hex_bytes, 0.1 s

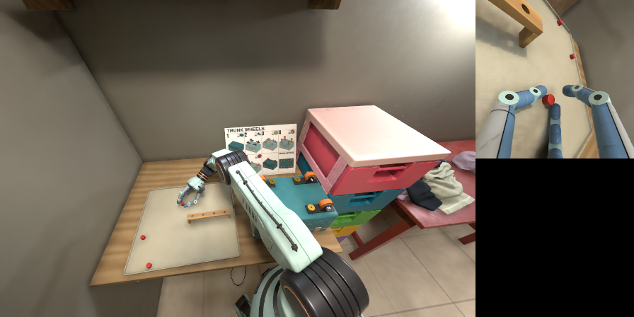R -288 731 437, -58 42 -70, -80 -45 39, 30, tips 0 -23 147, 20 11 147, -19 12 146. Base. Camera 757, 0 69 72, 100 0 0

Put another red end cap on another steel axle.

800800800800800800DE58008947FF78C7C18018777BA7FD800800800
